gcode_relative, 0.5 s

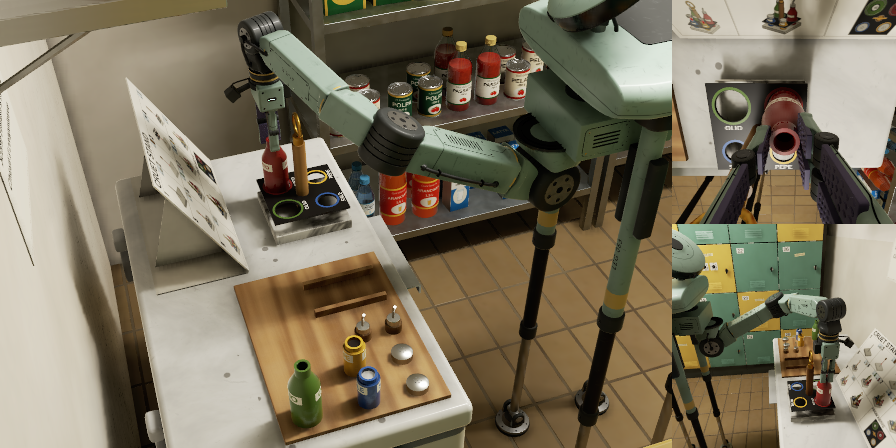R 694 -308 186, 0 -1 -100, 0 -100 1, 25. Camera 982 1162 1181, -21 -74 -64, -95 31 -4

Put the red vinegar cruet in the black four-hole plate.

G91 G1 X0.3 Y-0.4 Z-23.8 A0.0 B0.0 C0.0 S14.0
